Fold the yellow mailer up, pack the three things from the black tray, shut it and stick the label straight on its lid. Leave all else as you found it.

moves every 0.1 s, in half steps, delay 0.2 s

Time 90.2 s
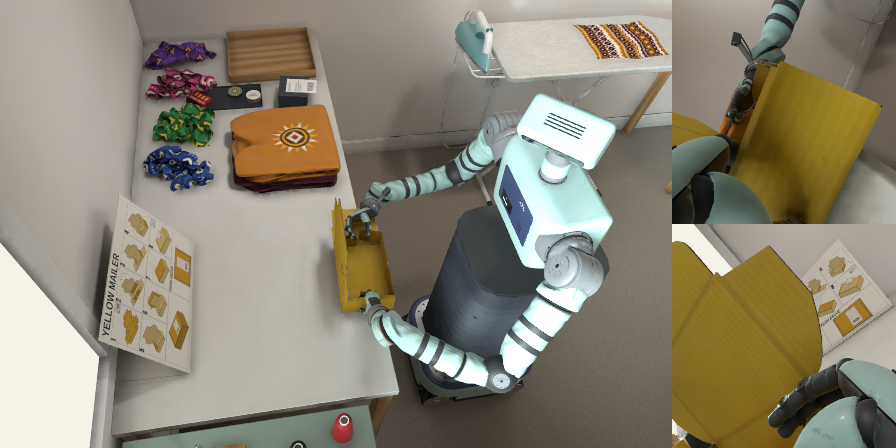C554 R529828473513497401401490487026t516519605i518557605m506558606e614830543 L530840418464591521503523403003t511467603i516451604m505451605e610810360

Rt496498500i500501500 L499536502501502498500
hold
L496534502500504500500
Rt497497500
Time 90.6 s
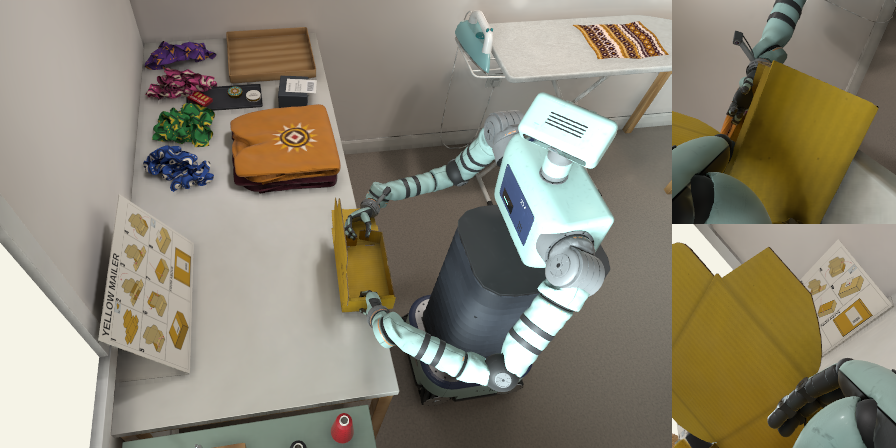C554 R529828473513496401401490487026t516519605i518557605m506559606e614830543 L530841418464591521503524403003t510467603i516451604m504451605e611811361

hold
Lt506478489i501512495m500508496
Rt497498500 Lt505482492i501509496m500506497
Ri500499500 Lt505485494i501507498m500505498
Rt497499499 Lt505487496i501505499
L497532500t504489497i501504499m501504499
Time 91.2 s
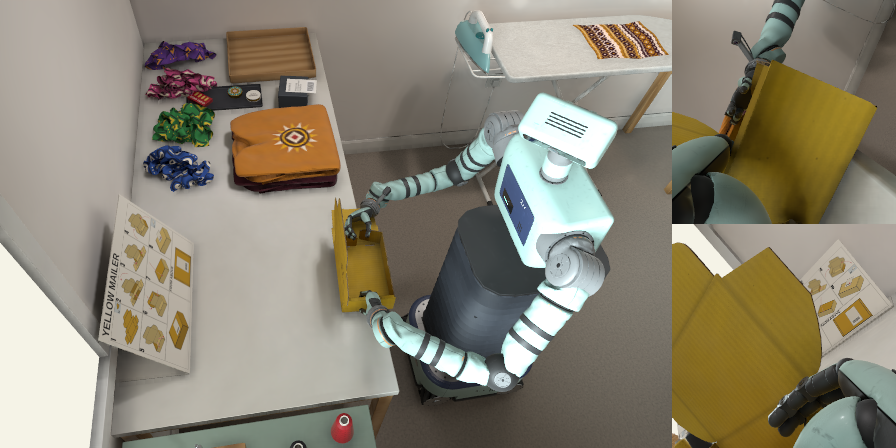C554 R529828473513496401401490487027t516519605i518558605m506559606e614830543 L530841418464591521503523403004t510468602i516451603m503451604e610811361

Lt504490497m501503499
Rt497499500i500499500m497498499 Li500503499
Rt497502500i500497499m497497499 L496530499t504490497
Rt497503500 Li500502499
